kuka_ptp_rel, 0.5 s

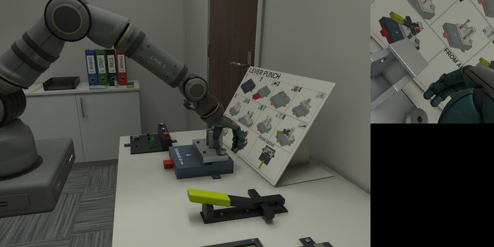R joints 8 40 10 88 -6 15 -4, 622 16 69, 0 0 -100, 99 10 0, 38, tips 8 13 104, 21 64 106, 6 63 106. Torso joints 502. Base. Camera 365 -678 385, 18 93 -31, 98 -20 -1

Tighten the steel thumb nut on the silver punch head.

PTP_REL {A1 0.95, A2 -1.88, A3 1.21, A4 3.32, A5 -0.01, A6 -1.10, A7 -1.04}
GRIP(33.5)
SET_thumb({thumb_x 1.9, thumb_y 1.7, thumb_z 0.1})
